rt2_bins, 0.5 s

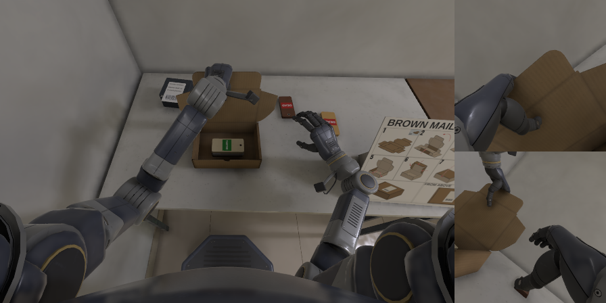R 491 -237 137, 73 41 -54, 47 27 84, 83, tips 15 -2 124, 21 96 126, 4 96 125, -12 97 122, -28 97 106. L 601 8 221, 42 -5 -91, -90 12 -42, 44, tips 15 -17 124, 21 -76 125, 4 -77 125, -13 -78 122, -27 -80 109. Base. Head 0 60. Camera 99 0 682, 50 0 -87, 1 -100 0

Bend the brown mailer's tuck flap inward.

0 128 128 128 128 128 128 34 128 128 128 128 128 128 128 128 128 128 128 128 128 128 128 126 126 131 123 88 129 133 128 128 128 128 127 129 128 128 128 128 128 128 128 128 128 128 128 128 128 128
